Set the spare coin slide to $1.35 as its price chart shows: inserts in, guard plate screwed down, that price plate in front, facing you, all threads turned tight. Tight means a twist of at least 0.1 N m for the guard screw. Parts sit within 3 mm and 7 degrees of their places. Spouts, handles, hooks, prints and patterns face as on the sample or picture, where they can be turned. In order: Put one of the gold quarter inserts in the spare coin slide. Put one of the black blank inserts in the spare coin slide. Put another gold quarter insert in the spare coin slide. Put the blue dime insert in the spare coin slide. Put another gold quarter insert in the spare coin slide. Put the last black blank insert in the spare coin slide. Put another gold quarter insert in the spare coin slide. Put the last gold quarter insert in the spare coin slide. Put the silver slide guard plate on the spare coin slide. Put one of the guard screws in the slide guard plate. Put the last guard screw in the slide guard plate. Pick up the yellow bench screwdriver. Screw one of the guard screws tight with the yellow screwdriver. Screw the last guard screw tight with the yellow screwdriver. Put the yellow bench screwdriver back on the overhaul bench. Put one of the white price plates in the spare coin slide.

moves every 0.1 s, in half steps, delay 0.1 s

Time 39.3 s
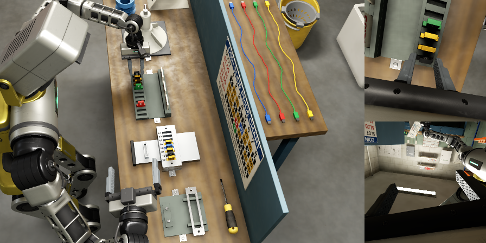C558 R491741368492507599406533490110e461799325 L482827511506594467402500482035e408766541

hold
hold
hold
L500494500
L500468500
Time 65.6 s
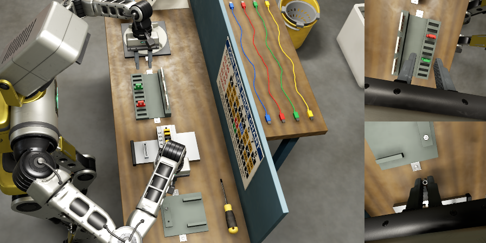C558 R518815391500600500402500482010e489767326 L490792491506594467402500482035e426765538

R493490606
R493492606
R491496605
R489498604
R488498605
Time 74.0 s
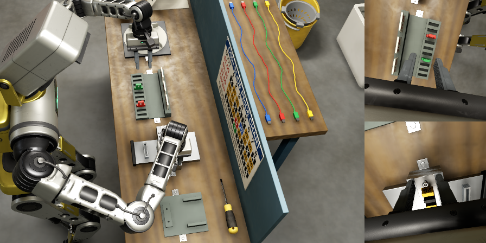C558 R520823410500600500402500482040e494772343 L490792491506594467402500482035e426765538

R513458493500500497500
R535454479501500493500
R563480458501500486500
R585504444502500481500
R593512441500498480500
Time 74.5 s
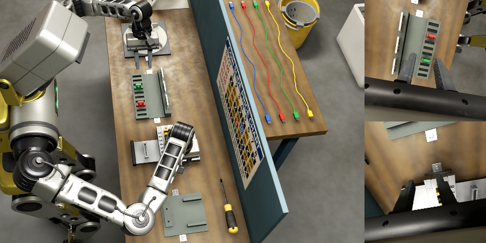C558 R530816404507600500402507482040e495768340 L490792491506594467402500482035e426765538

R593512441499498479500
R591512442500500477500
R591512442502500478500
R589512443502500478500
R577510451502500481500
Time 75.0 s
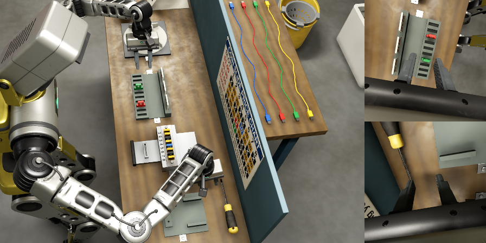C558 R555819388526597501405526481040e493766333 L490792491506594467402500482035e426765538

R557508463501500486500
R535504479
R515502491500500497500
hold
hold
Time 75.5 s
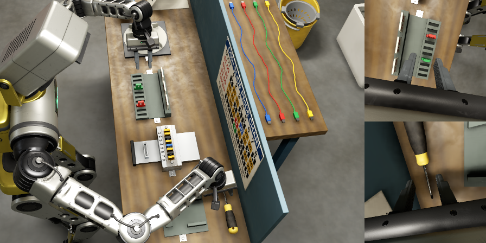C558 R565821381534594502408534482040e493766332 L490792491506594467402500482035e426765538

hold
hold
R504516501500500500475
R510532500
R513542500
R513540503
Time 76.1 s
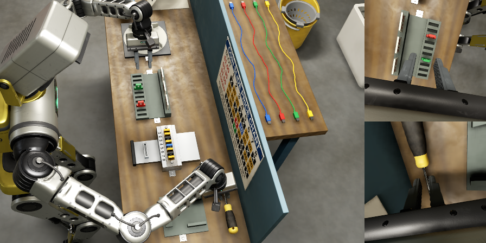C558 R567825381534594502408534481015e493767334 L490792491506594467402500482035e426765538

R512536501500502500500
R509530502
R506518499
hold
hold
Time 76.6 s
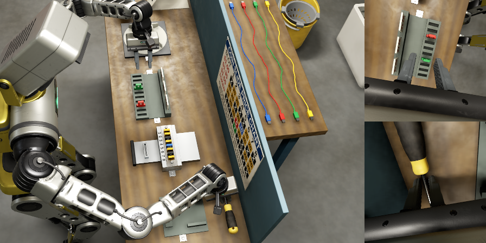C558 R569833382534594501407533482015e493770338 L490792491506594467402500482035e426765538

hold
R500502500498500499485
hold
R500502500500500500500
hold
R494486501
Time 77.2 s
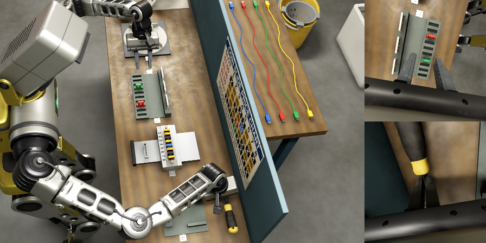C558 R569833382534594501408534482005e493770338 L490792491506594467402500482035e426765538

R482456501500498500500
R472434506497488495500
R469436514493478489500
R468448521491470488500
R468456521490468487500
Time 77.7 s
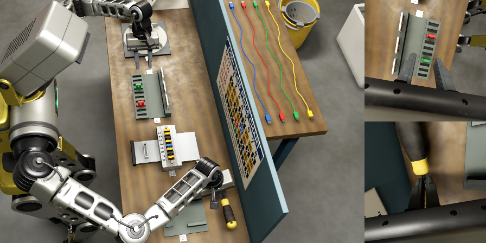C558 R564822383538593502411537474005e492766331 L490792491506594467402500482035e426765538

R470458522490468484500 L504496495499494504516
R470460522490468484500 L508490486498486509500
R470460522490468487500 L515486478499478514500
R471460521490468487500 L518482474499472517500e544492486
R471460523491468485500 L521480470498468519500e544482489
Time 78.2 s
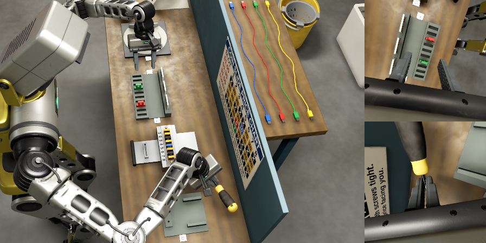C558 R555811389549587506429544445005e490762325 L492790489503594467404494473051e431766537

R471462523491468485500 L521478470498468519500e540476491
R471464523491468485500 L521478470500468520500e543474488
R474464520490468484500 L521478470500468520500e541470487
R474468520490468484500 L521480470498468519500e537478486
R477472520490468487500 L521478470499468517500e536480483
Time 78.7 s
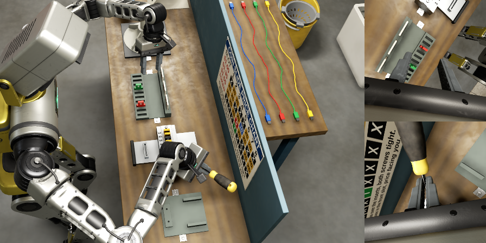C558 R548800395557581515455546424005e488759320 L498784481496594466418477447051e442760533

R480476520490468487500 L521478470499468517500e536474483
R481480518491470485500 L520478468498468519500e535476482
R481484518491470485500 L521480470498468519500e535484479
R484484518490468484500 L521478470498468519500
R485486516490468484500 L521480470498468519500
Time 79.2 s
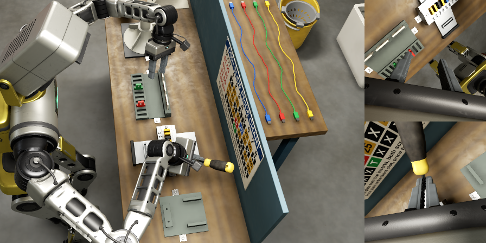C558 R542794400562574525485543411005e487756317 L503778473490592463443464426051e451754529

R485488516491468485500 L520478468498470519500
R484488518491468485500 L522478469500470520500e526474480
R485488516491468485500 L522478469500468520500e526468480
R485488516490468484500 L522478469498468519500e525476479
R483490515490468484500 L522480469498468519500
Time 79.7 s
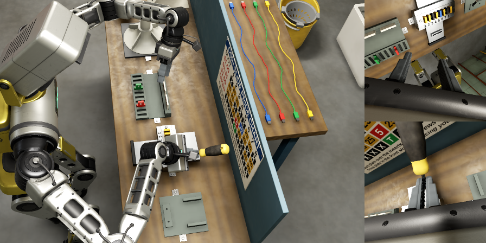C558 R538791404563568538518534408005e485755314 L509773465485590458474456414051e459749523

R482490516491468485500 L522478469498468519500
R483490515491468485500 L522478469499468517500
R484488518491468485500 L522478469499468517500
R484488518491468485500 L522478469498468519500
R482488516490470487500 L522478469498470519500
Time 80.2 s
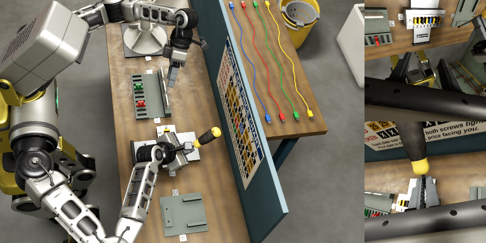C558 R534788409559564550549521415005e483753312 L515767456483586452508453412051e465745516

R482490514490470484500 L522478469498470519500
R483488515490468484500 L522478469500468520500
R482490516491468485500 L524480470500468520500
R482490516491468485500 L522478469498468519500
R480490515491468485500 L522478469498468519500
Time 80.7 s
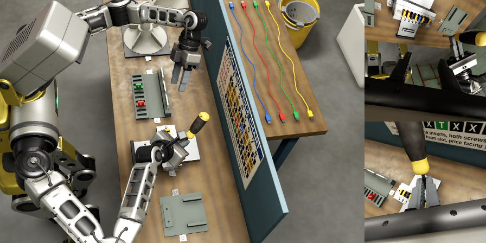C558 R529785413551561560573506432005e482750310 L521761448482582446541456420051e471741509

R482490514491468485500 L524478470499468517500
R482490514491468485500 L524478470499470517500
R484490513491474488500 L518482474498474516500
R489492511493480489500 L513486480499480512500
R492496507495488493500 L509492489499488507500
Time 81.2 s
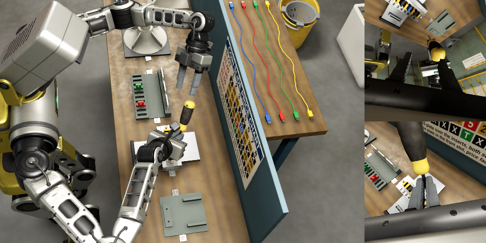C558 R524783417541561568589490456005e482747310 L527755440485579440568465436051e474738502

L504496495500494503500
R500500500500498500500 L501500498
hold
hold
hold
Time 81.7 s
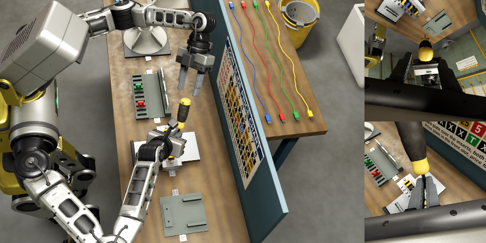C558 R523782418538561570591487461005e482746310 L528754438486578439573467440051e475737501

L496522482
L493546464
L490562451502500501500
L488562450
L489552459
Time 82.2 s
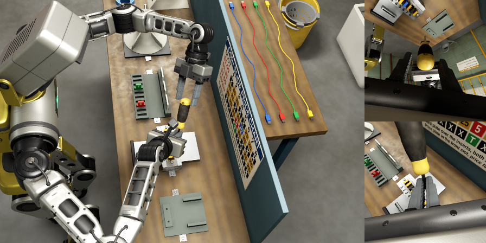C558 R523782418538561569591487461005e482746310 L527762432486579440573467440051e475741500

L494536472
L497518485
L498506496
hold
hold
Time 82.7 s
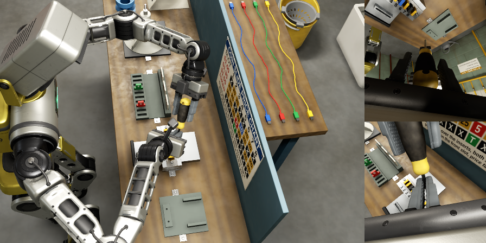C558 R523782418538561569591487461005e482746310 L525771425486579440573468440051e476746498

L500500500500500500460
L500500500500500500460
L500500500500500500466
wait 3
R500500500500500500525
hold
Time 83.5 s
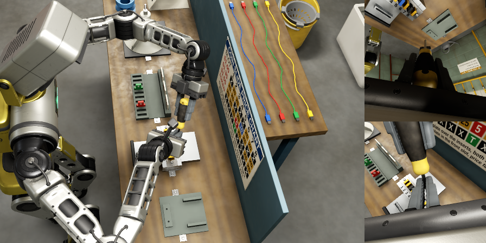C558 R523782418538561569591487461005e482746310 L525771426486579440573468440033e476746498

hold
hold
R493490487500502500500 L497500510504496501500
R484474465 L492504527513490506500
R485468445502508504500 L486504537522482507500
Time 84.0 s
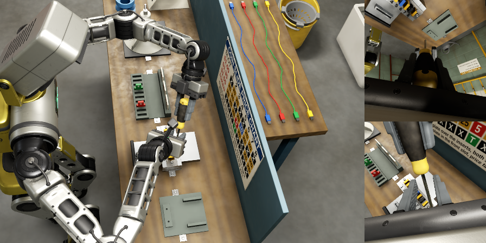C558 R523782417538561569591487461030e482746309 L525771426486579441574469440033e475746499

R497476429505518509500 L483502540528476509500
R511492427509526512500 L483504538533472510500
R524506435510530513500 L483506535534470509500
R530516442509530515500 L482508536533468506500
R532518444509530515500 L482508536532468505500
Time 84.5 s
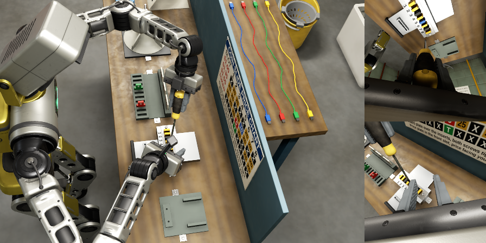C558 R523777400546560565584496445030e468744298 L521772436490591461588489453033e473739504

R531518445509530515500 L481510534532468502500
R530518442509532515500 L481514534533466500500
R530518442509532515500 L482522529531466499500
R529518444509530515500 L483532522530466498500
R532518444510530513500 L484540513525472497500
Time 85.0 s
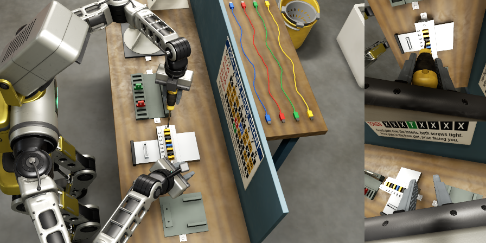C558 R531782385555562556564512424030e461744294 L516776445497599487598500481033e471733507

R531518445510530513500 L491540505517484498500
R524514453509526512500 L496530502
R517510465505520509500 L500514500500498500500
R510508477502512507500 L500504500500498500500
R505504491 L500500500
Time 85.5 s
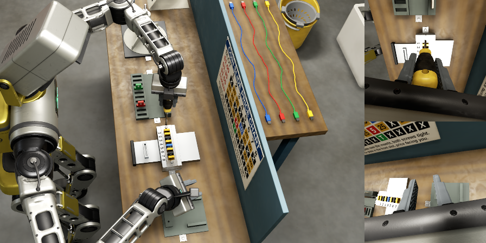C558 R538786372560565547542525413030e457744292 L514784447500600500600500495033e472734506

R502500497500502500500
hold
hold
hold
L499506502
L500512503
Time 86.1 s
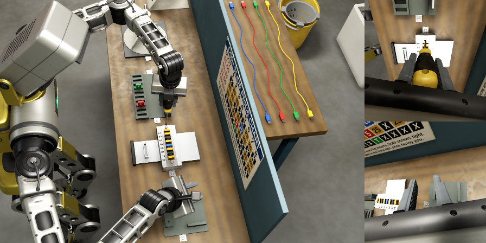C558 R539787370560565546539525412030e457744292 L514784447500600500600500495033e472734505

L500518503
L500516500500508500500
L499512502500546500500
L502510501502586501500
L502510501502608501500
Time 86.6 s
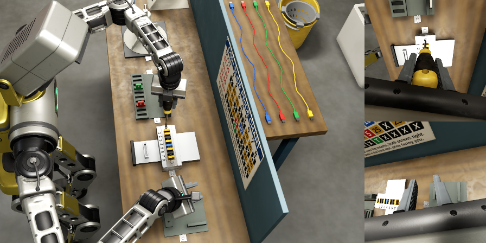C558 R539786370561565546539525412030e457744292 L514787447500600500598499482033e472736506

L502510501502612501500
L502510501500614500500
L503510500500614500500
L503510500502612501500
L501510498500612500500
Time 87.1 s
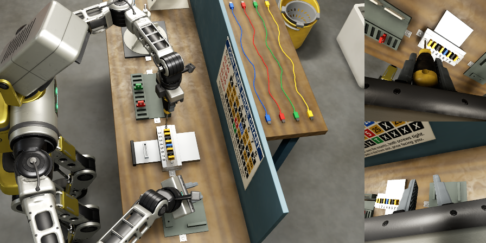C558 R539787370561565546540525412030e457744292 L514787447500600499538500407033e472737506

L501510498500614500500
L501510498500614500500
L501510498500614500500
L501510498500612500500
L500510497500612500500
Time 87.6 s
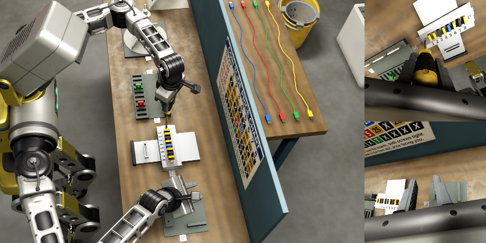C558 R539787370561565546540525412030e457744292 L514787447500600500440500420033e473738505

L498510499500614500500
L498510499500614500500
L498510499500614500500
L498510499499614502500
L498510499499614502500
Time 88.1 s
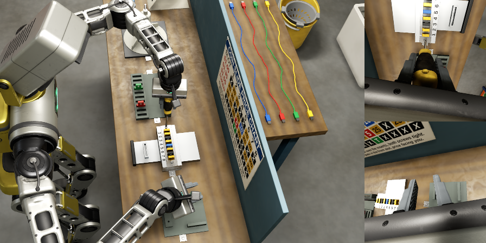C558 R539787370561565546540525412030e457744292 L514787446500600500400500509033e473739505

L497510500499612502500
L497510500500612500500
L497510500500614500500
L499510502499614502500
L499510502500614503500
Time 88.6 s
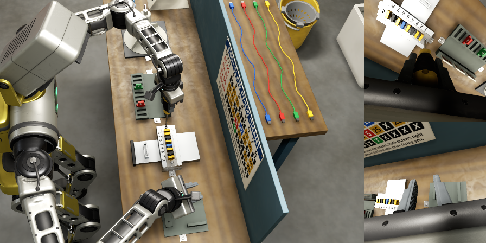C558 R539787370561565546540525412030e457744292 L513787446501600500456500590033e472739505

L499510502500612503500
L499510502502612501500
L498510503499606502500
L499510502499568502500
L499510502500526503500
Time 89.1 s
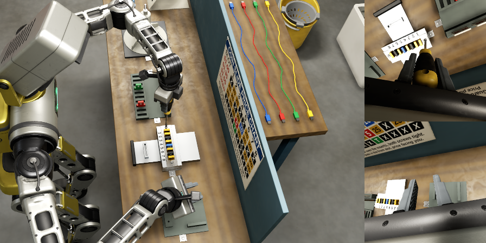C558 R539787370561565546539525412030e457744292 L513787447501600500553500585033e472740506

L500510500502506501500
hold
hold
L499500502500496503500
L499492502500486503500
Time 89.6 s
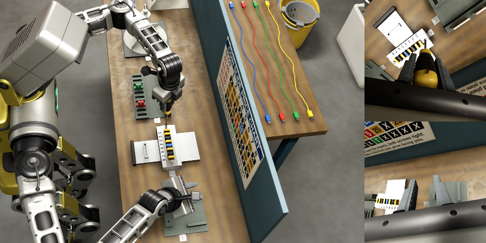C558 R539787370561565546539525412030e457744292 L513787447501600500562500578033e472740506

L500490500500448500500
L500492497500408500500e500486497
Re501496498 L500496497500388500500
L501498498500384500500e500494500
L501498498500384500500
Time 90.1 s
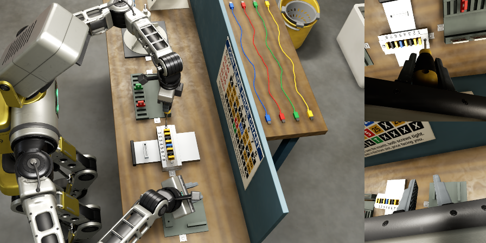C558 R539787370560565546539525412030e457745292 L513786447500600500509500600033e472738506

L501504498500384500500
L504500498500384500500
L503500500500384500500
L502498501500384500500
L502498501500386500500
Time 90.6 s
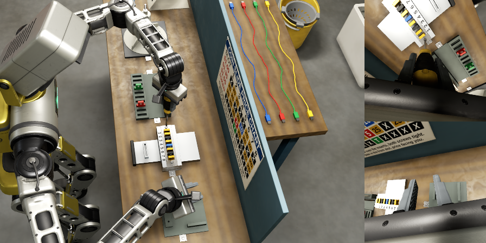C558 R539787370560565546539525412030e457744292 L514786446500600500417500556033e473738505

L502500501500386500500
L502500501501384498500
L502500501501384498500
L502500501500384500500
L502500501500384500500
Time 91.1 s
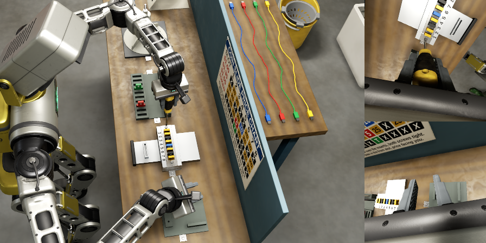C558 R539787371560565546539525412030e457744292 L514786447500600500410500456033e472737505

L500500503500384500500e498492503
L499500502500384500500
L499500502500384500500
L499500502500384500500
L499498502500384500500
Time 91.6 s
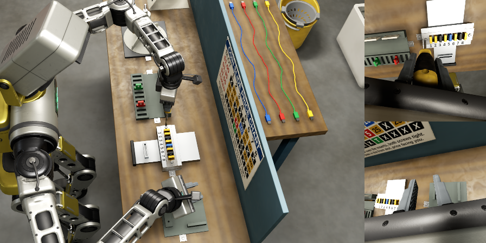C558 R539787371560565546539525412030e457744292 L514786447500600500495500400033e472736505

L499498502500384500500
L499500502500392500500
L499508502500432500500
L498514499500482500500
L500512500500544500500
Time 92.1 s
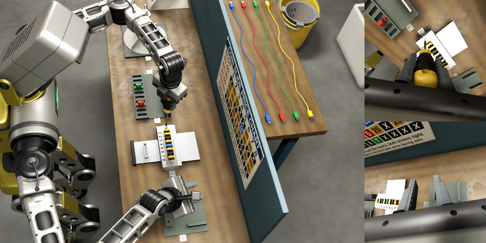C558 R539787370560565546539525412030e457744292 L514786448500600500577500436033e472735506

L500506500502590501500
L503506500502612501500
L501506498502618501500
L500506500500620500500e501502498
L500506500500620500500
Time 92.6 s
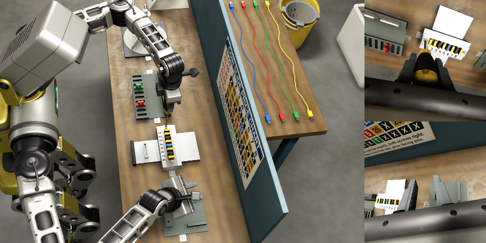C558 R539787370560565546539525412030e457744292 L514787447500600500515500401033e472737505

L500506500500620500500
L501506498502618501500
L498506499502618501500
L498506499500620500500
L497506500500620500500
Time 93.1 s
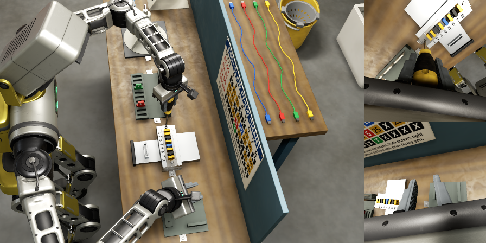C558 R539787370560565546539525412030e457744292 L514787446500600500420500440033e472737505

L498506499500618500500
R500500500 L500506500500618500500
L499506502500620500500
L497506500500620500500
L497506500500620500500
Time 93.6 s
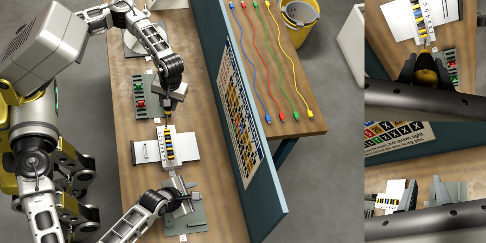C558 R539787370560565546539525412030e457744292 L514787446500600500409500542033e472738505

L499506502500620500500
L499506502500618500500
L499506502500618500500
L499506502500620500500
L499506502500620500500
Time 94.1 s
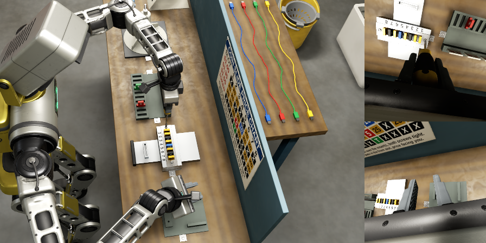C558 R539786371560565546540525412030e457744292 L513787447500600500493500600033e472739506

L500506503500612500500
L500506503500572500500
hold
L500506500
hold
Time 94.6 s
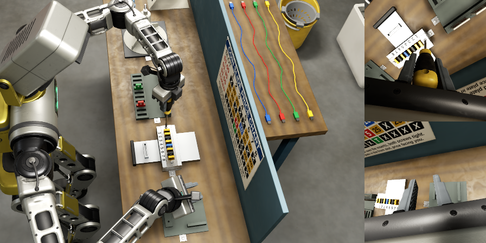C558 R539787370560565546539525412030e457744292 L513787447500600500563500578033e472740506

L500504500
L500498500502498501500
L500492500502486501500
L500490500500448500500e500488500
L501494498500408500500e499490502
L500498497500390500500
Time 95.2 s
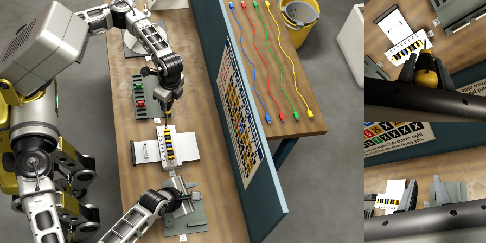C558 R539786370560565546539525412030e457743292 L513786447500600500549500587033e472739506

L500502497500386500500
L501500498500384500500
L503498500500384500500
L503498500500384500500e500488497
L501500498500384500500
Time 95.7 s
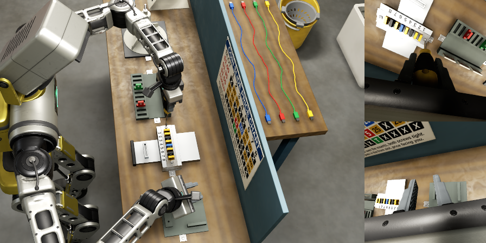C558 R539787371560565546539525412030e457743292 L514786447500600500449499586033e473738505

L501498498500384500500
L503496500500384497500
L502500501501384498500
L502500501500384500500
L502500501500384500500
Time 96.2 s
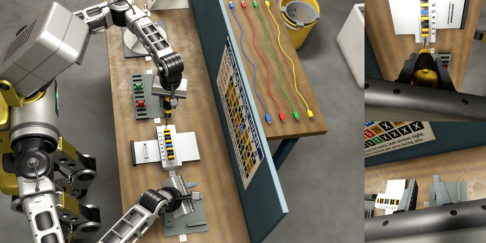C558 R539786370560565546539525412030e457745292 L514786446500600500400500497033e472736505

L500500503500384500500
L500500503500384500500
L500500503500384500500
L500500503500384500500
L499500502500386500500
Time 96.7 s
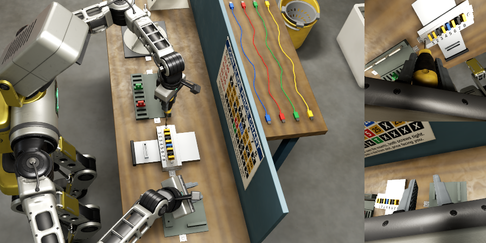C558 R539787370560565546539525412030e457745292 L514786447500600500454500411033e472735505

L499500502500386500500
L499500502500384500500
L499500502500384500500
L499500502500392500500
L497506500502432501500
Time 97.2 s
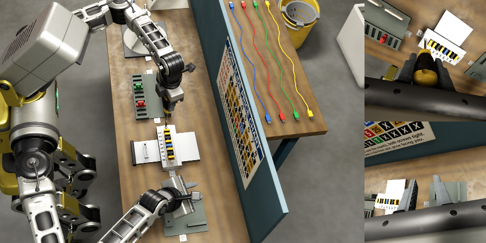C558 R539787371560565546539525412030e457745292 L514786447500600500555500416033e472734506

L498514499502482501500
L501512498500542500500
L500508500500590500500
L502506501500614500500
L501506498502618501500
